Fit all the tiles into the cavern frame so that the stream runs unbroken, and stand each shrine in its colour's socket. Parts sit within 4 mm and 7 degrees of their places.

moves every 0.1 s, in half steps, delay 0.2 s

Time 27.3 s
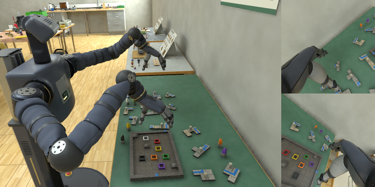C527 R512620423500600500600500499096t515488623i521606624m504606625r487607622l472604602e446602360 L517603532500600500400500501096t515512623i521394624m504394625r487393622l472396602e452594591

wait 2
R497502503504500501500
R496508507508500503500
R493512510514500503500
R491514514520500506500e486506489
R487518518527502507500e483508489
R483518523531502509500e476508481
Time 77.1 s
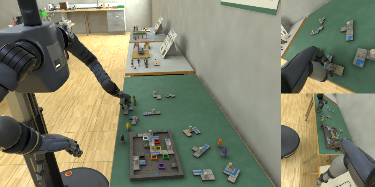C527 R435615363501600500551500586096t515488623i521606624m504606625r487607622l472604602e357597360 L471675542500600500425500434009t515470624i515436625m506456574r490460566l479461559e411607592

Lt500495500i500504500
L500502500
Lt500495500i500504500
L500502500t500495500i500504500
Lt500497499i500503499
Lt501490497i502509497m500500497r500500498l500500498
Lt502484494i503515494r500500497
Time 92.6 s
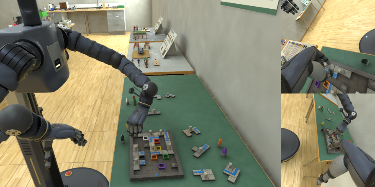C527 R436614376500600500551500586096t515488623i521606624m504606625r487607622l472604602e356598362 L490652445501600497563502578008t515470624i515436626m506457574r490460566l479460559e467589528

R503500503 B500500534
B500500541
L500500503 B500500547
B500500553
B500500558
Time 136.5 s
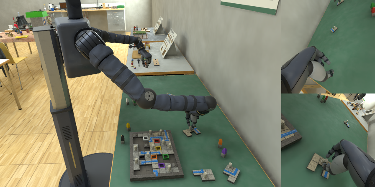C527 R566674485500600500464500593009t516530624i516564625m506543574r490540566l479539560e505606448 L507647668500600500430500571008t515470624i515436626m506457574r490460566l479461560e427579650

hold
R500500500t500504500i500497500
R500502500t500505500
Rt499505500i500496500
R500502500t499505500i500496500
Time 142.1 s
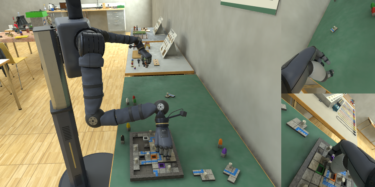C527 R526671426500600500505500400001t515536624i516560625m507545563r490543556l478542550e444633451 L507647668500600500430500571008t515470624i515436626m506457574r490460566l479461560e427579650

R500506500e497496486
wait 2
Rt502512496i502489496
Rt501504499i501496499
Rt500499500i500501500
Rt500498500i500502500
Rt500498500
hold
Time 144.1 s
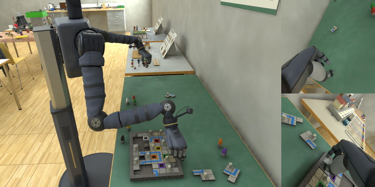C527 R543665416499600500539500408008t515530624i516564625m507544570r490541562l479539557e453627436 L507647668500600500430500571008t515470624i515436626m506457574r490460566l479461560e427579650

R581506451500452497500m499500502r500500502
R562514461500462497500r500500502l500500501
R538518476500476497500m500500502r500500502
R517520489499490499500
R506514497499496499500
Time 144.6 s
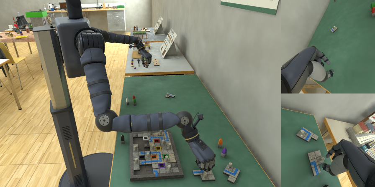C527 R563668404500600500572500430009t515530624i516564625m506544573r490541565l478539559e464618425 L507647668500600500430500571008t515470624i515436626m506457574r490460566l479461560e427579650

hold
hold
R499522501
R500540503
R500530503501498501500
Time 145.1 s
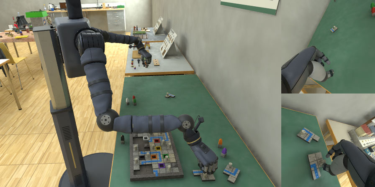C527 R564671404500600499573499431009t515530624i516564625m507544574r490541565l478539560e465618425 L507647668500600500430500571008t515470624i515436626m506457574r490460566l479461560e427579650

R500510500
hold
hold
R500500500t500504500i500499500
R500502500i500498500
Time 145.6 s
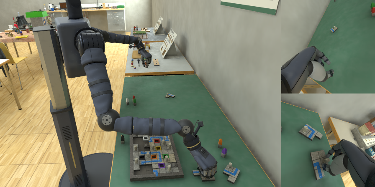C527 R564675404500600500573500432009t515530624i516564625m507544574r490541565l478539560e465619426 L507647668500600500430500571008t515470624i515436626m506457574r490460566l479461560e427579650

Rt500504500
Rt500504500i500498500
R500500500t500504500i500498500
Rt500499500i500497500
Rt500503499
Rt501509497i501491497m500500498r500500498l501500498
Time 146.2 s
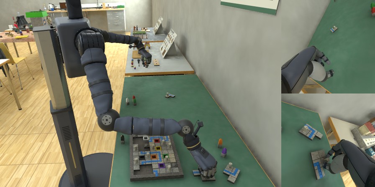C527 R564675404500600500573500432004t515534625i516561625m507544574r490541565l478539560e465619427 L507647668500600500430500571008t515470624i515436626m506457574r490460566l479461560e427579650

R500498500t502517494i502487495m500500497r500500497
R497488503500498500500i502486495m500500497l501500497
R491472506500492500500t501517494i502486495m500500497r500500497
R482448515499476499500m500500497r500500497l501500498
R470432527501460499500t501516495m500500497l500500498
R457436539500444500500m500500497r500500497l500500498
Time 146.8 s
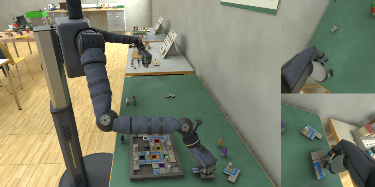C527 R562669406500600499579500439001t515536624i516560625m507544570r490541561l479540556e461618423 L507647668500600500430500571008t515470624i515436626m506457574r490460566l479461560e427579650

R450450546500434500500
R447474549501430501500m500500497r500501497l500501498
R446492551501428501500
R446500551501428499500m500500497r500501498l500501498
R447500549501428499500
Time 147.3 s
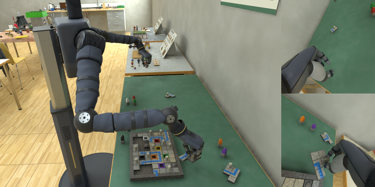C527 R548659418500600499600500494001t515536624i516560625m507544566r490541558l478540553e445605408 L507647668500600500430500571008t515470624i515436626m506457574r490460566l479461560e427579650

R446500551501428501500
R446500551501428501500m500501499r500501499l500501499
R447500549503428500500
R447500549503428500500
R445500549501426501500
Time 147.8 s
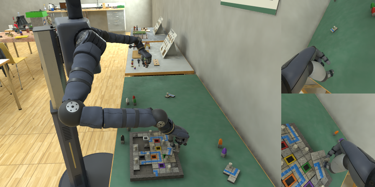C527 R534659432501600499581499558001t515536624i516560625m507545563r490542556l478542551e440590399 L507647668500600500430500571008t515470624i515436626m506457574r490460566l479461560e427579650

R445500549500426500500
R446500551503428500500
R446500551501428501500
R447500549501428501500
R447500549501428501500
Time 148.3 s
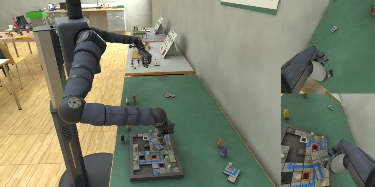C527 R519659445501600500525499597001t515536624i516560625m507545563r490542556l478542551e444587397 L507647668500600500430500571008t515470624i515436626m506457574r490460566l479461560e427579650

R447500549501428501500
R447500549501428501500e554482495
R447500549500428500500e559482498
R449502548500432500500e559490503
R457518539501442501500
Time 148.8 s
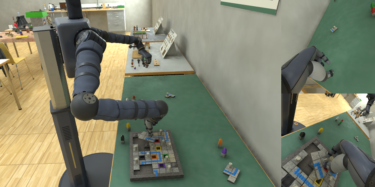C527 R505659457501600501464499593001t515536624i516560625m507545563r490542556l478542551e454584396 L507647668500600500430500571008t515470624i515436626m506457574r490460566l479461560e427579650

R466534531501454501500
R479536521501470501500
R489530511501486501500
R494522503
R499514499
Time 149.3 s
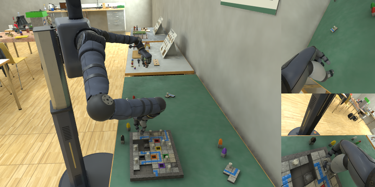C527 R496666466500600502428498569001t515536624i516560625m507545563r490542556l478542551e465589400 L507647668500600500430500571008t515470624i515436626m506457574r490460566l479461560e427579650

hold
hold
hold
R500500500497498500500
R503500500491498503500
R504502499493498504500
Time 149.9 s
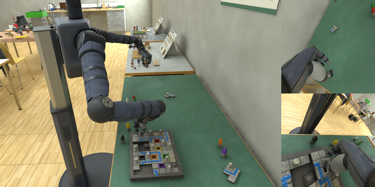C527 R496668466499600502428498569001t515536624i516560625m507545563r490542556l478542551e465590401 L507647668500600500430500571008t515470624i515436626m506457574r490460566l479461560e427579650

R501506499
R500508500
R500508500
R500510500
R500510500
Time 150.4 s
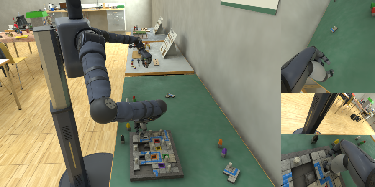C527 R496670466498600498427500568001t515536624i516560625m507545563r490542556l478542551e467592402 L507647668500600500430500571008t515470624i515436626m506457574r490460566l479461560e427579650

R500508500
R499508501
R499508501
R500504500
hold
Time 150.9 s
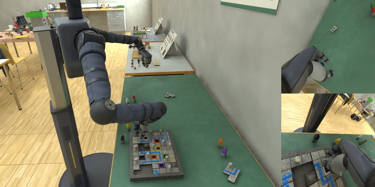C527 R496672466498600498427500568001t515536624i516560625m507545563r490542556l478542551e466594403 L507647668500600500430500571008t515470624i515436626m506457574r490460566l479461560e427579650

hold
Rt501508498i501492498
Rt500499500i500499500
Rt500499500i500501500
Rt500497500i500503500
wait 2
Rt500497500m500500502r500499502l500499501
Ri500499500m500499506r500497503l500500503
R500494500i500499500m500499504r500499506l500499504
R500482500i499500500m499499507r500499504
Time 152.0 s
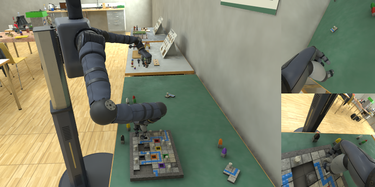C527 R496672466498600498427500568008t515532624i516564625m507545564r490542557l478541552e466594403 L507647668500600500430500571008t515470624i515436626m506457574r490460566l479461560e427579650

R500472500r500500503l501498504
R499470501m499500505r500500502
R501476507500504500500m500500502r500500502l501499503
R508488520500512500500t500499500m500500502r500500502
R520498543500524500500r500500502l500500502
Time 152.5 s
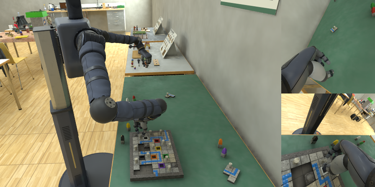C527 R496667466498600498427500568008t515530624i515564625m506543572r490540562l479539557e467591401 L507647668500600500430500571008t515470624i515436626m506457574r490460566l479461560e427579650

R529500569500538500500r500500502
R538500592500550500500
R543500606501558499500
R546500612501560499500
R546498615501562499500
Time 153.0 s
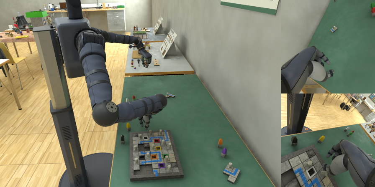C527 R502666481497600498449500586009t515530624i515564625m506543574r490540565l479539560e467599407 L507647668500600500430500571008t515470624i515436626m506457574r490460566l479461560e427579650

R546498615500562497500e498572578
R547498613501562496500e494572590
R547500613501562496500e494570602
R546500615500562497500e492564615
R546500615500562497500e489558629
